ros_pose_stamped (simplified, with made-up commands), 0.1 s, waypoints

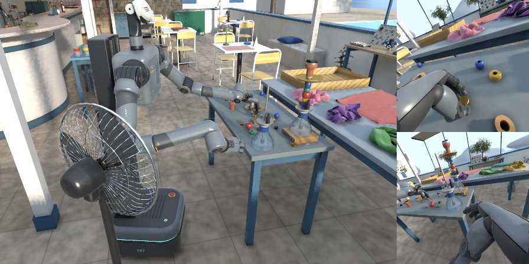R 492 -225 841, -24 72 -66, 96 29 -4, 96, tips 17 -19 119, 30 113 119, 6 115 120, -19 114 117. L 700 420 732, 19 -17 -97, -66 -75 0, 19, tips 16 -30 123, 25 -65 124, 6 -65 124, -13 -40 63. Base. Camera 456 -1365 1492, -7 89 -45, 100 8 -1
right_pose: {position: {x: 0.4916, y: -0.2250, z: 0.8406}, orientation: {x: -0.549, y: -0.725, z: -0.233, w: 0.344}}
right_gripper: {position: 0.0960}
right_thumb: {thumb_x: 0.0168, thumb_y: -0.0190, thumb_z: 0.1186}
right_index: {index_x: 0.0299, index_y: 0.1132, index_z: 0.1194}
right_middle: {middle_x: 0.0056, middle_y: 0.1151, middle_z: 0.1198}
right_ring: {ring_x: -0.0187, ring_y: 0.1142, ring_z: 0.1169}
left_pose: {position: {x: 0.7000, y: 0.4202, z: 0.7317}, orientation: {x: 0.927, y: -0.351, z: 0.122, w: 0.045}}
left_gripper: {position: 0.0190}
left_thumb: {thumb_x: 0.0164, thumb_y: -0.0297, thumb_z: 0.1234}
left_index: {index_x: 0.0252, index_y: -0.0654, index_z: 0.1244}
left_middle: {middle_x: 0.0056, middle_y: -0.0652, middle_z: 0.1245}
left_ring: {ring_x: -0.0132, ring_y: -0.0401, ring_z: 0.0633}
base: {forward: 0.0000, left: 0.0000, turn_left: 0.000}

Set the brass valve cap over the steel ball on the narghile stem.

right_pose: {position: {x: 0.5452, y: -0.1742, z: 0.8456}, orientation: {x: -0.548, y: -0.679, z: -0.288, w: 0.394}}
right_thumb: {thumb_x: 0.0168, thumb_y: -0.0203, thumb_z: 0.1181}
right_index: {index_x: 0.0300, index_y: 0.1138, index_z: 0.1194}
right_middle: {middle_x: 0.0056, middle_y: 0.1144, middle_z: 0.1209}
right_ring: {ring_x: -0.0187, ring_y: 0.1149, ring_z: 0.1166}
left_pose: {position: {x: 0.6974, y: 0.3819, z: 0.7752}, orientation: {x: 0.927, y: -0.351, z: 0.121, w: 0.045}}
left_gripper: {position: 0.0042}
left_thumb: {thumb_x: 0.0193, thumb_y: -0.0507, thumb_z: 0.1164}
left_index: {index_x: 0.0242, index_y: -0.0559, index_z: 0.1214}
left_middle: {middle_x: 0.0056, middle_y: -0.0547, middle_z: 0.1205}
left_ring: {ring_x: -0.0132, ring_y: -0.0401, ring_z: 0.0592}
base: {forward: 0.0000, left: 0.0000, turn_left: -0.001}
